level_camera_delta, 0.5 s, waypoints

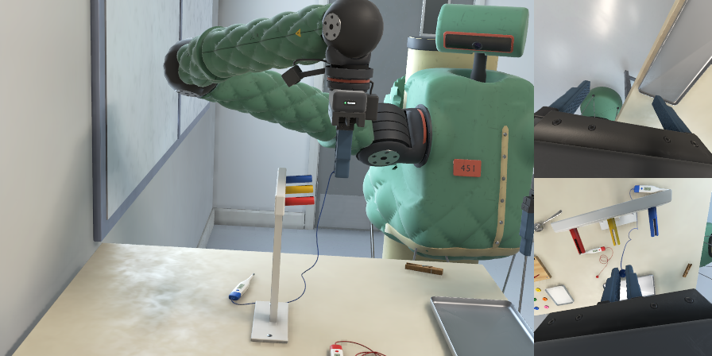R 124 239 1044, 0 100 0, 4 0 100, 11. L 501 370 1108, 0 100 0, -99 0 -12, 110. Camera 497, 1 24 97, 100 -5 0

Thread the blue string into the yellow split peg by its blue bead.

R499500501500500500489 L499500500500500500500
